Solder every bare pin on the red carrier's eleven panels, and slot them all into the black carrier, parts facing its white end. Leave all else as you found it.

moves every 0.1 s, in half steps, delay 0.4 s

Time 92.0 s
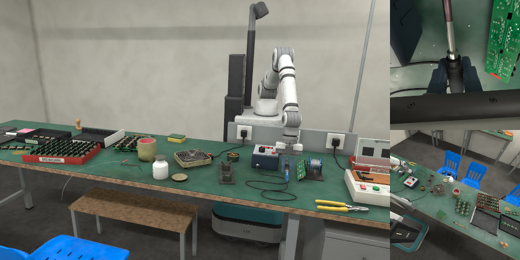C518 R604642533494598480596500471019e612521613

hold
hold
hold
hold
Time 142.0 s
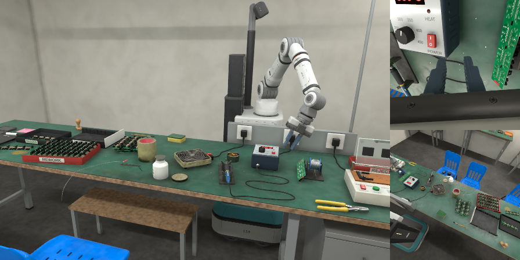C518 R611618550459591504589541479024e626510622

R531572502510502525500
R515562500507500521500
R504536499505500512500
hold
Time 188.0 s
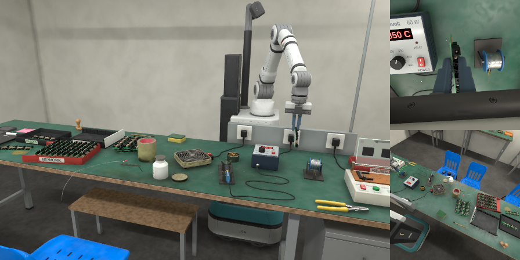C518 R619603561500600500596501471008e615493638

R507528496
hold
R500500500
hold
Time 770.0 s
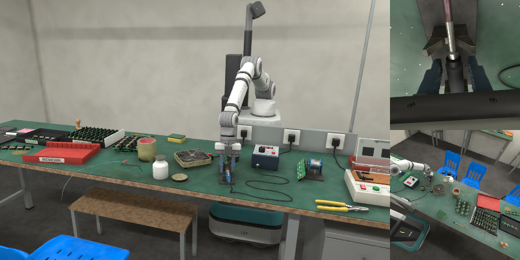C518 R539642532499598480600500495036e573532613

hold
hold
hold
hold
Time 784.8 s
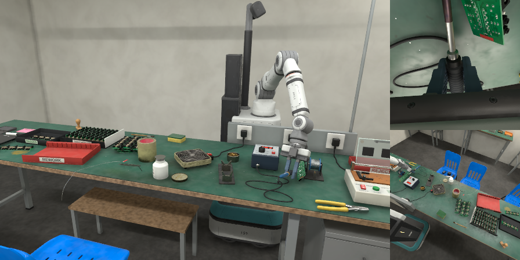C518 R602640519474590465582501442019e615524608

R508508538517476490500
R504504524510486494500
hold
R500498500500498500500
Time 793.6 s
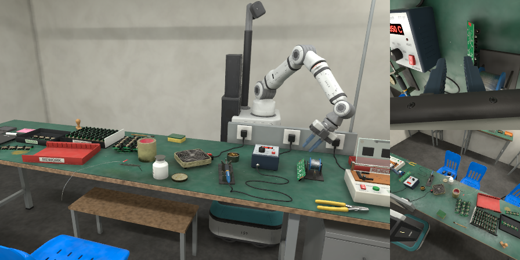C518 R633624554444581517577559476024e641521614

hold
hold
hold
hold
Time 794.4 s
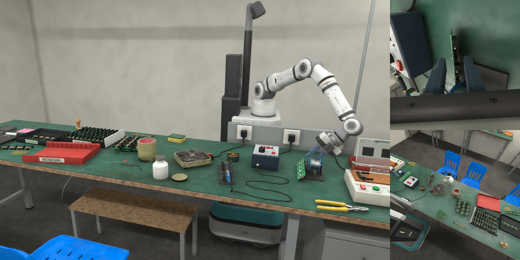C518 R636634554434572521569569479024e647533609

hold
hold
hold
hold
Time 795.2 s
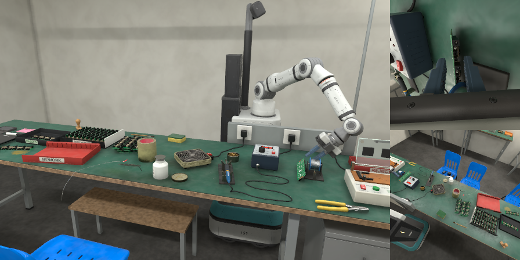C518 R636634554434572521569569479024e647533609

hold
hold
hold
hold
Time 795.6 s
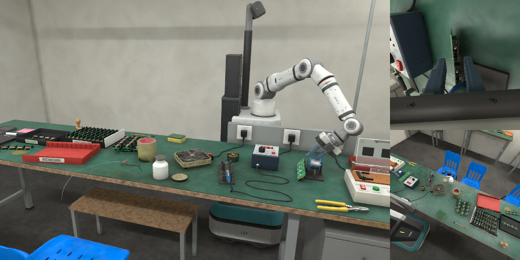C518 R636634554434572521569569479024e647533609

hold
R488512505
R475524508498500501500
R473528509
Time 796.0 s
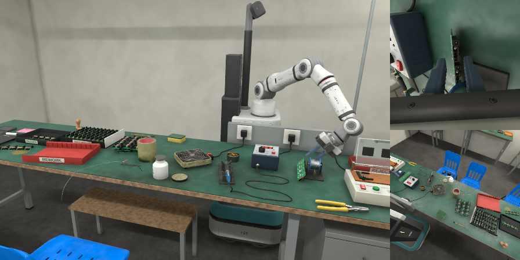C518 R636634554434572521569569479024e647533609

R478524506500500500500
R486516505
hold
hold
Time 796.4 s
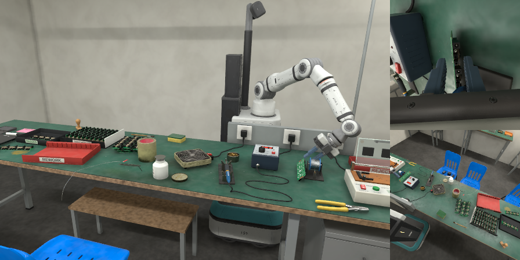C518 R633636555434572521569569478024e646534609

R500498500500500500476
hold
hold
hold
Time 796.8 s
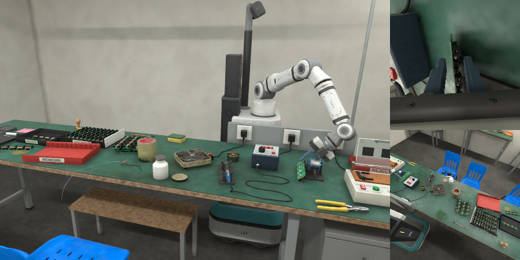C518 R630640556434572521569569478024e645534608

hold
hold
R500498500
R493484502499500498500
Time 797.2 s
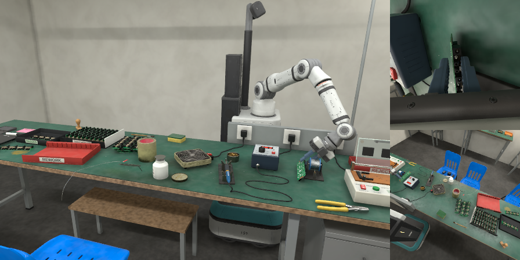C518 R630640556434572521569569478012e645534608

R486466505498500493500
R482448505494500484500
R484438506492500475500
R486434506490500468500
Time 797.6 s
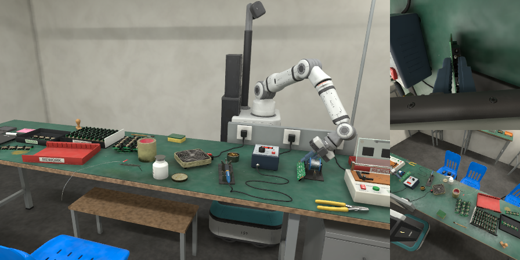C518 R630640556434572521569569478008e645534608

R488438507488500468500
R488444507488500468500
R488448507490500468500
R488448507490500468500
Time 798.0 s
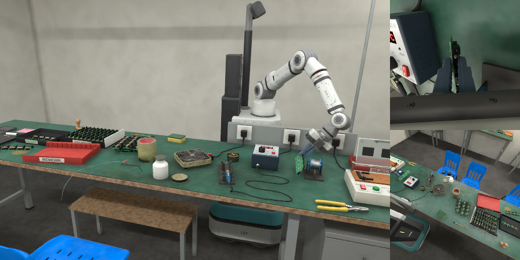C518 R627630557442580518576560476008e639522613

R488446507490500468500
R487446509490500468500
R487448509490500468500
R490450508490500468500
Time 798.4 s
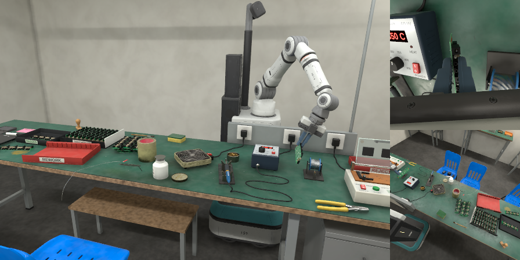C518 R624618559464592511588538472008e629506623

R492456506491500473500
R495474503494500484500
hold
hold
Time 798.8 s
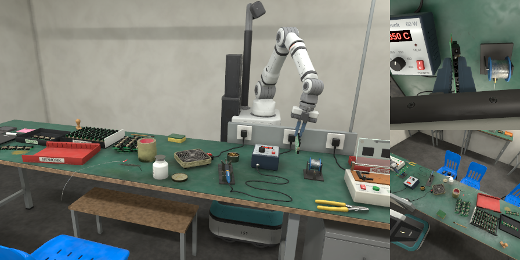C518 R622607561487599504594514470008e620495634

hold
hold
hold
R499500502
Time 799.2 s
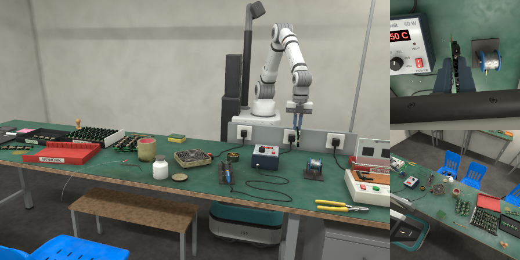C518 R621601561500600499595500470008e616491639

hold
R499500502
hold
hold
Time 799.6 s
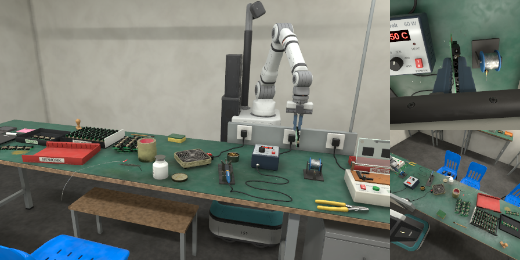C518 R621601561500600500595500470008e616491639

hold
hold
hold
hold
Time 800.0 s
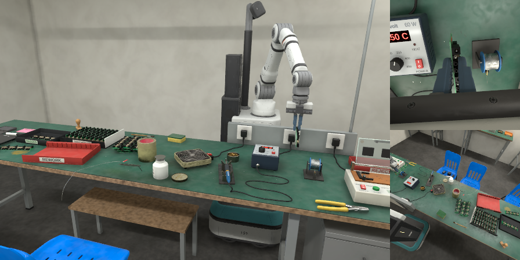C518 R621601561500600500595500470008e616491639

hold
hold
hold
hold
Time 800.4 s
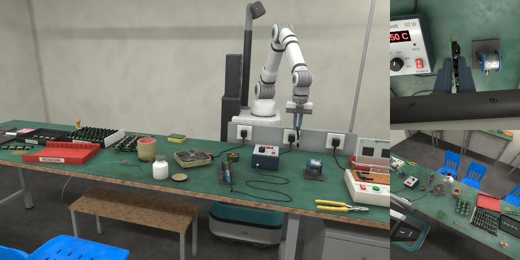C518 R621601561500600500595500470008e616491639

B499500500
B497500500
B494500500
B490500499
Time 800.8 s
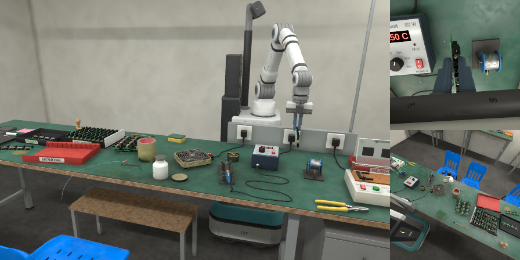C518 R621601561500600500595500470008e616491639

B487500499
B483500499
B480500498
B477500497
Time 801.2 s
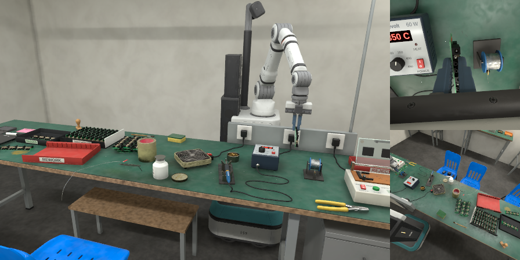C518 R619601562500600500595500470008e615491639

B473500497
B470500496
B467500495
B464501494
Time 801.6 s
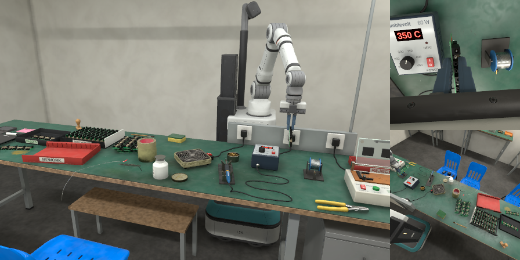C518 R613601564500600500595500470008e608491641

B461501494
B459500495
B457500495
B454501494
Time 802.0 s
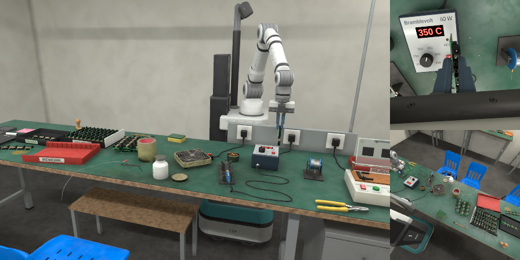C518 R600601567500600500595500470008e596491644

B451501493
B449500494
B448500495
B446500494
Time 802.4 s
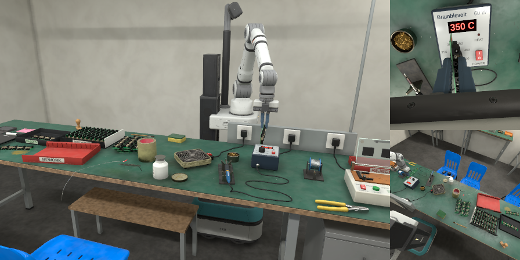C518 R583601571500600500595500469008e579491649

B445501493
B443501493
B442501494
B441501494
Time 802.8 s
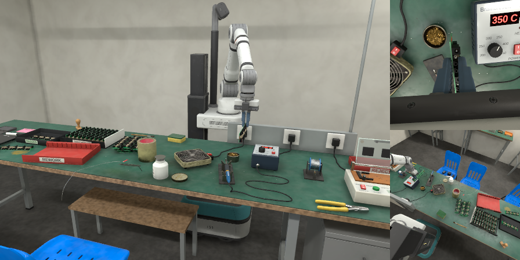C518 R561601576500600500595500468008e557491654

B440501494
B440501495
B440501495
B439501496
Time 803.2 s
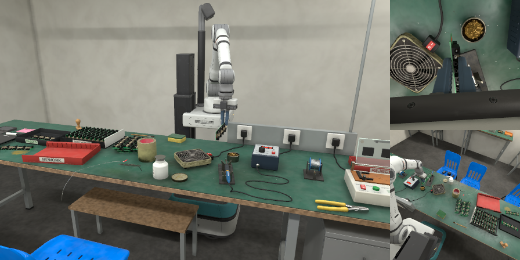C518 R536601583500600500595500467008e533491660

B439501497
B440501497
B441501497
B441501497
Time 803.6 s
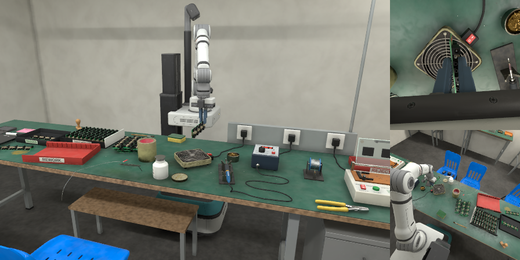C518 R509601590500600500594500466008e508491667

B442501498
B443500498
B444500498
B445500497
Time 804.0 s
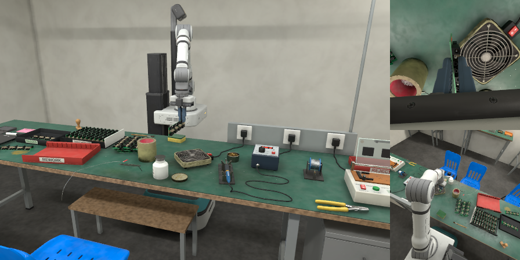C518 R483601597500600500594500465008e482491675

B447501497
B449501497
B451501498
B453501499
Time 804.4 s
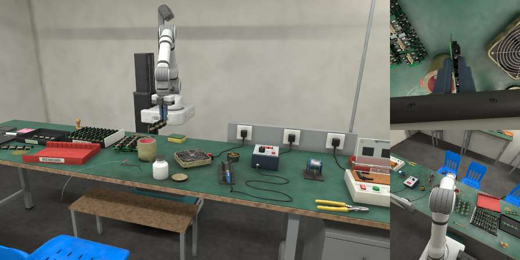C518 R458601604500600500593500464008e458491682

B456501499
B458501500
B461501500
B463501500
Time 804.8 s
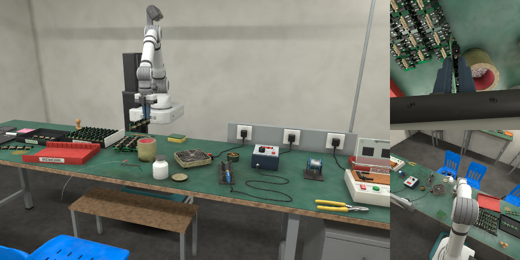C518 R436601611500600500593500463008e437491689

B466501501
B469501501
B472501501
B475501501
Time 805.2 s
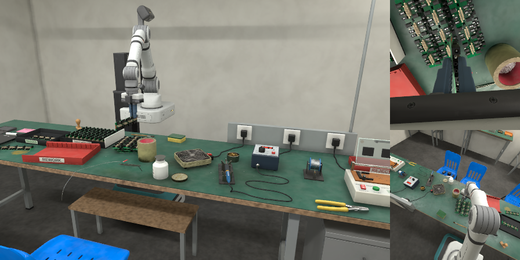C518 R417601616500600500593500462008e419491694

B479501501
B483501501
B486501501
B489501501
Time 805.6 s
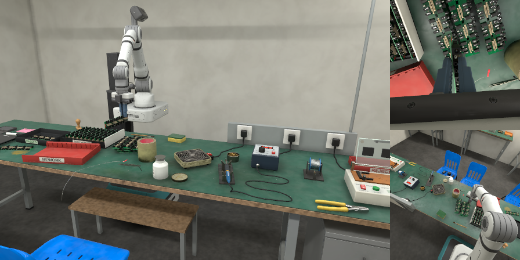C518 R404601621500600500592500462008e406491698

B492501501
hold
hold
hold
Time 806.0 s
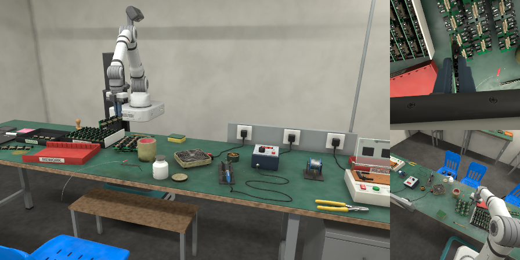C518 R396601623500600500592500462008e398491701

hold
hold
B500500500
hold
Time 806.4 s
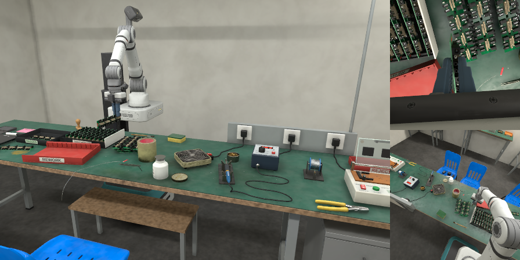C518 R394601624500600500592500462008e397491702

hold
hold
R477500516
R451502534500498500500
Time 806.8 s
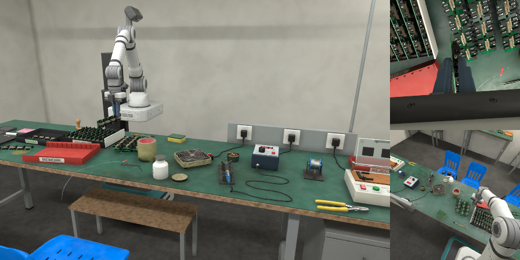C518 R394601624500600500592500462008e397491702

R430502549
R422502557500498500500
R418504563500496500500
R416504562499496502500
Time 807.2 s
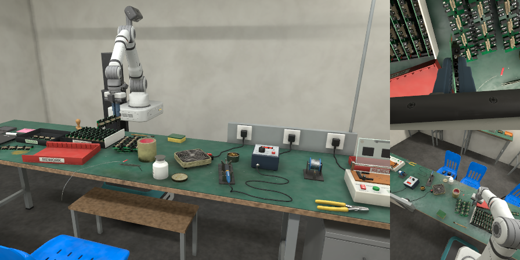C518 R393602625500600500592500462008e396491702

R415504560
R415504560501498502500
R417504560502496501500
R416504562
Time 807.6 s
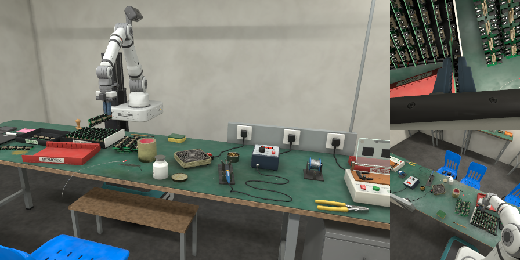C518 R377602637501600499593499464008e390487710

R417504560499498502500
R417504560499496502500
R416506562
R415508560502498501500
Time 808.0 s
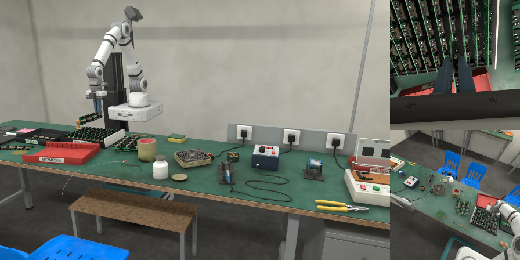C518 R359603649500600500594499466008e383485716

R420522557501498502500
R425540554501498502500
R435560546
R446572539500498500500
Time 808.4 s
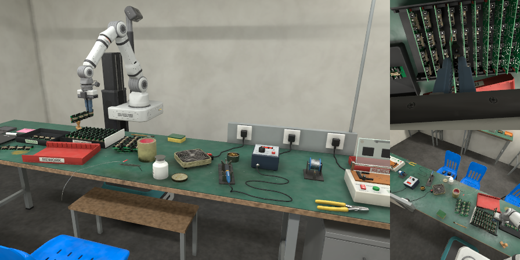C518 R341605662501600499595499468008e377484722

R461568529
R471552521
R485528510
hold
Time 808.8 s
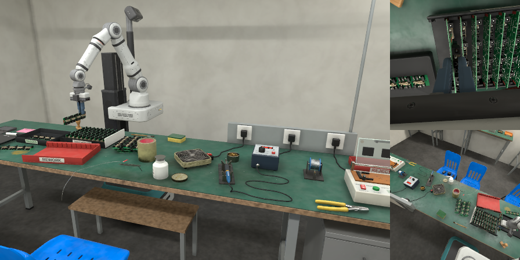C518 R325612673500600500595499469008e367486722

hold
hold
hold
hold
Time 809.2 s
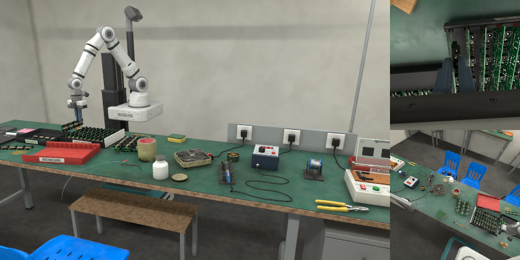C518 R318624678501600499595499470008e359491718

hold
hold
hold
hold
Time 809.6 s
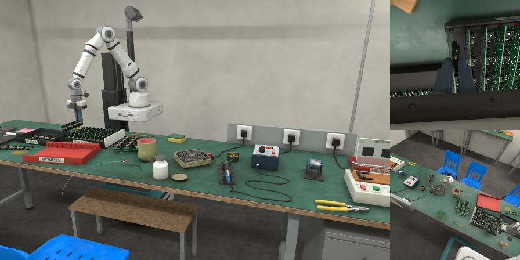C518 R318624678500600500595500470008e359491718

hold
hold
hold
hold
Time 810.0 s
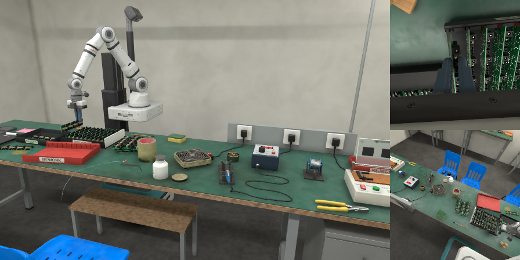C518 R318624678500600499595499470008e359491718

hold
hold
hold
hold
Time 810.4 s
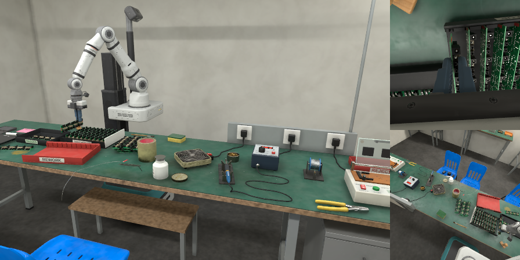C518 R318624678500600499595499470008e359491718

hold
hold
hold
hold
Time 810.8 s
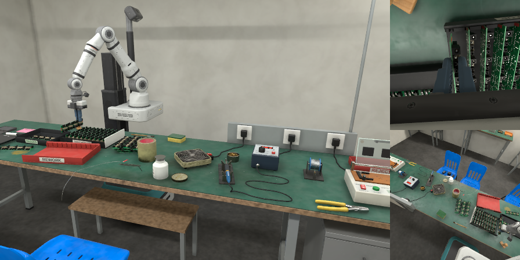C518 R318624678500600499595499470008e359491718

hold
hold
hold
R499520502502498501500
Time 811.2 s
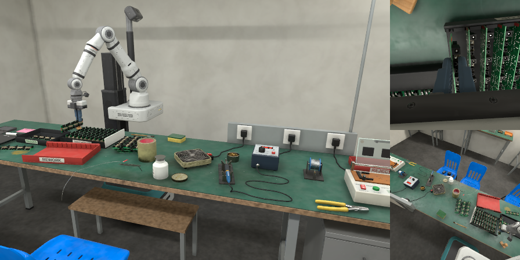C518 R318624678500600499595499470008e359491718

R498540501
R498540501
R499530502
R502524501
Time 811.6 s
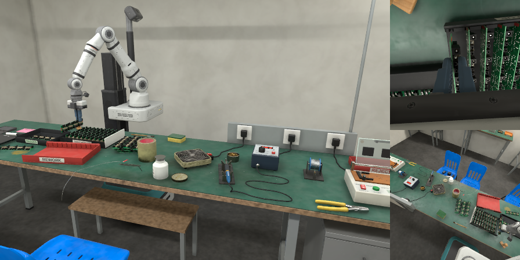C518 R318624678500600499595499470008e359491718

R502524501
R499524502
R499522502
hold
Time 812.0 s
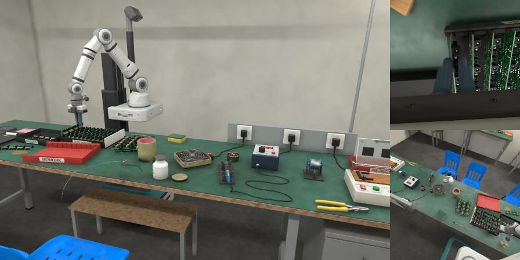C518 R318631678500600500596500471008e355495714

R499504502
hold
hold
hold
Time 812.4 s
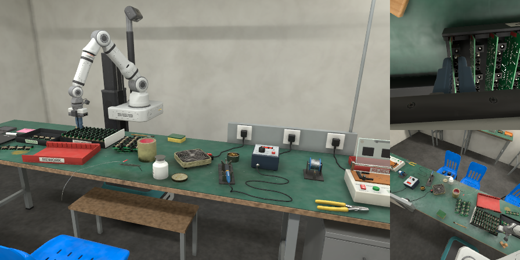C518 R318636678500600500596500471008e352498712

hold
hold
R500500500500500500500
hold
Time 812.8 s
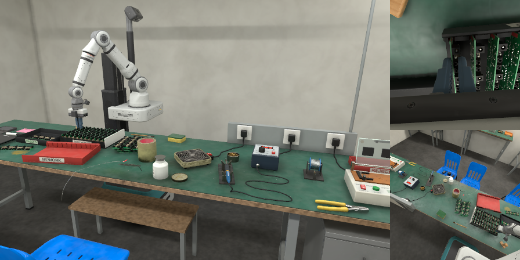C518 R318637678500600500596500471008e352498712

hold
hold
R500500500500500500510
R500500500500500500509
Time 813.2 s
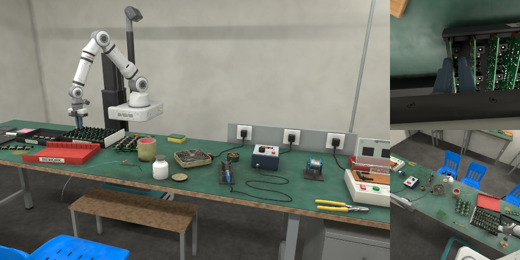C518 R318637678500600500596500471008e352498712

hold
hold
R500490500
R500470500
